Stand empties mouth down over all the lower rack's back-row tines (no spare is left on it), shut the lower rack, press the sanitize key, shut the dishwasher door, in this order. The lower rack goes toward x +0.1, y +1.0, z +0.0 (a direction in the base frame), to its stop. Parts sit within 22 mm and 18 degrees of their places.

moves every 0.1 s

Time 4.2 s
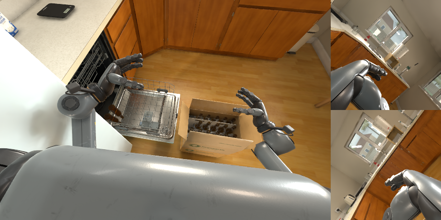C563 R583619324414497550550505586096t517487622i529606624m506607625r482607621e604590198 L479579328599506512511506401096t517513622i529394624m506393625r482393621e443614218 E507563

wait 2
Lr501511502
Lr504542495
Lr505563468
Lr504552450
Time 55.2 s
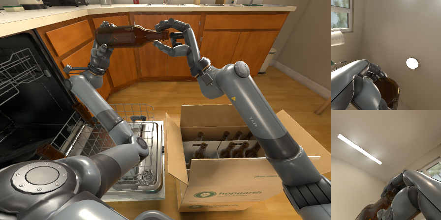C542 R497520355403491524520415549020t516528623i525566624m506563624r486542557e587585270 L454523366565446446485560422056t517492624i527419625m506419625r487460567e472601309 E524542

Li500505500m500500499
Lt500497500i500505500m500499500
Rt505529490 Lt500502500i500505500
Lt500499500i500501500m500501500
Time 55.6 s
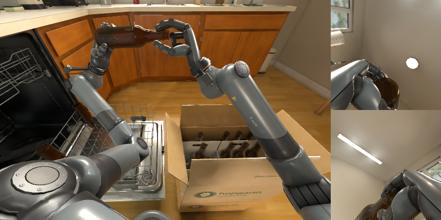C542 R497520355403491524520415549020t516528623i525566624m506563624r486542557e587585270 L454523366565446446485560422053t517491624i526424625m506418625r487460567e472601309 E524542

Lt501486499i500506499m500507499r500500498
Lt502472496i499512498m500513497r500500497
Lt502467493i499516496m500515496
Lm500515496r500500497
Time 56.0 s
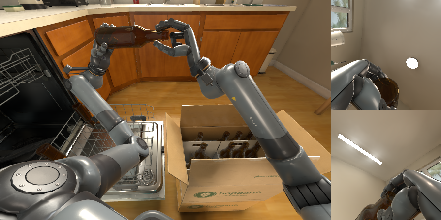C542 R497520355403491524520415549021t516528623i525566624m506563624r486542557e587585270 L454523366565446446485560422048t517487624i526425625m506420624r487460564e472601309 E524542

Lt502467492i498519495m500519495r500500497
Li498519496r500500497
Lr500500497
Lr500500497
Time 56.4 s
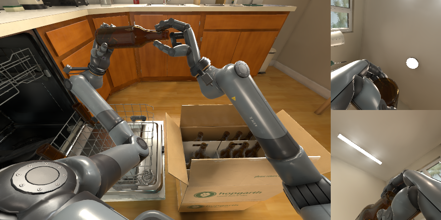C542 R497520355403491524520415549021t516528623i525566624m506563624r486542557e587585270 L454523366565447446485560422048t516488624i526426624m506421624r487460561e472602309 E524542

Rt504522493i499487496m500490496
Rt501508498i500496499m500497499 Lr500499498
Rt500499500i500501500m500501500
Rt500499500i500501500m500501500
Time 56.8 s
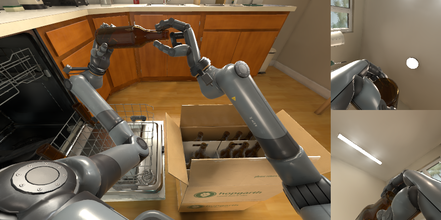C542 R497520355403491524520415549023t516526623i525567625m506564624r486542557e587586270 L453523366565446446485560422048t516488624i526426625m506421624r487459558e472602309 E524542

Rt500499500i500502500m500502500 Lt504466493r500499499
Rt500498500i500502500m500502500
Rt500495500i501505500m500507500r500499502
Rt501491500i501507500m500509500r500499505
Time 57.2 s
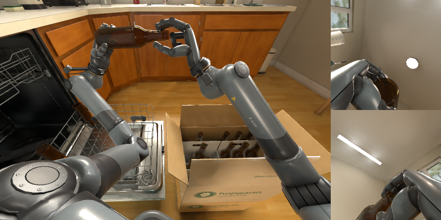C542 R497520355403490524521415549030t516523623i526570625m506567624r487542557e586586270 L453523366565446446485560422048t516488624i526426625m506421624r487458557e472602309 E524542

Ri500505500m500508500r500498506
Rt501496500r500499506
Rt501500500r500499505
hold
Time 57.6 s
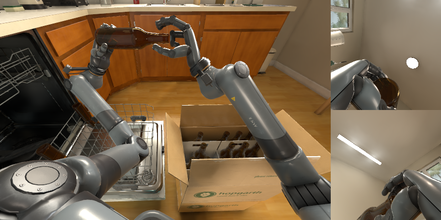C542 R497520355403490524521415549042t517516623i526575625m506575624r487540564e586586270 L454523366565447446485560422048t516488624i526426625m506421624r487458557e472602309 E524542

Rt500502500r500500502
hold
R502500499
R508499498 L498499500
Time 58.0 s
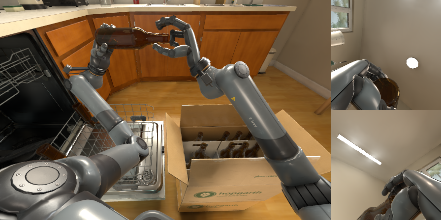C542 R497520355403490524521415549041t517518623i526575625m506575624r487540566e586586270 L453523366565447446485560422048t516488624i526426625m506421624r487458557e472602309 E524542

R515499496500500499500 L496500501
R526500493500500497500 L494500501
R534504491500499494500 L492501502499500500500
R535513491501497488500 L490505502497497501500
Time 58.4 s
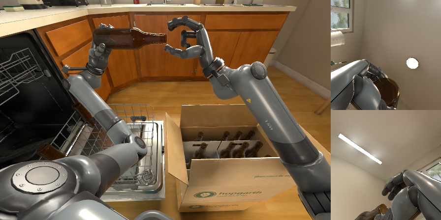C542 R507521352403495524517414549041t517518623i526575625m506575624r487540566e595585265 L451523366566447447485560421048t516488624i526426625m506421624r487458557e470601310 E524542

R532522492502495482500 L487511503495494503500
R531528493502494478500 L479521506492489507500
R531531493502494476500 L472529508488485509500
R531532493502494475500 L468533509486483510500e478514488
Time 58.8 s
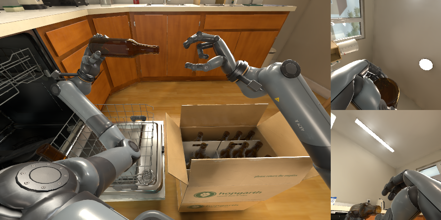C542 R521533348404524517487413547041t517518623i526575625m506575624r487540566e605580258 L443532370577448464492549413048t516488624i526426625m506421624r487458557e463606307 E524542

R531532492502493475500 L468533510486482511500e478512488
R532533492502493475500 L468532510487482511500e478511488
R532534492503493475500 L467533510487482511500e479511487
R533535492503492475500 L468532510486482511500e481510487
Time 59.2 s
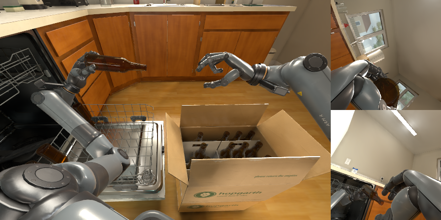C542 R535549345418556509452422541041t517518623i526575625m506575624r487540566e612573254 L429547375591458496510530405048t516488624i526426625m506421624r487458557e453611302 E524542

R533535492502492475500 L469532510486482511500
R533535492502493476500 L469531510486483511500
R534537491503492476500 L468531510486483511500
R534536491503492476500 L469530511486482510500
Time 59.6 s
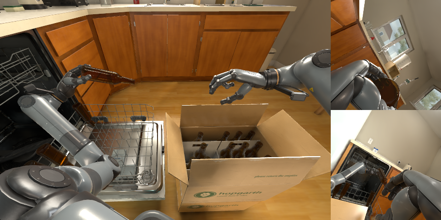C542 R550565341442581504424443531041t517518623i526575625m506575624r487540566e615568252 L415562381593476527531513406048t516488624i526426625m506421624r487458557e445614296 E524542

R534537490502492476500 L469530511486482511500t505466492m500517496r500499499
R534538490502492476500e506488495 L470529511486483511500
R535539490503492476500 L470528511485483511500
R535538490503492477500 L470527511485483510500e493500497
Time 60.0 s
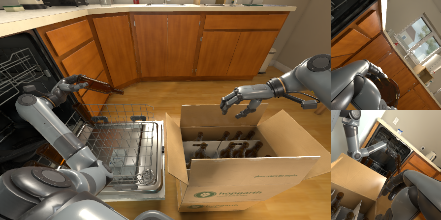C542 R566582337473596503406473519041t517518623i526575625m506575624r487540566e617564250 L401576386585500553553501415048t517488624i526426625m506421624r486457556e439616292 E524542

R533540489503492478500 L470527512485483510500
R526543491502494482500 L470526512485483510500
R517545494501496488500 L470526512485484511500
R509547497501498494500 L469525512484484511500
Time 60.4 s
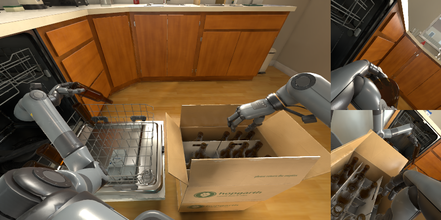C542 R578601333498600505401498510041t517518623i526575625m506575624r487540566e619565246 L387589392568526569572493431048t517488624i526426625m506421624r486457556e436615291 E524542

R502546499 L469525513483483510500
R500535500e498510498 L469523512483483510500
R500522500 L469523512483484510500
R500509500 L469522513483484510500
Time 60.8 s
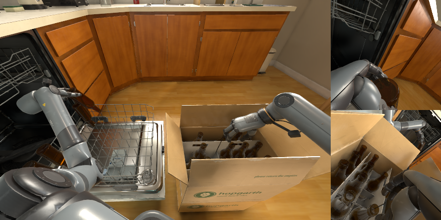C542 R579617333500600505400499509041t517518623i526575625m506575624r487540566e618571245 L372600397545554572588491453048t517488624i526426625m506421624r486457556e431612294 E524542

L469522513483484509500
R500500500 L469521513483484509500
L471519512484485509500
L478513509488489507500
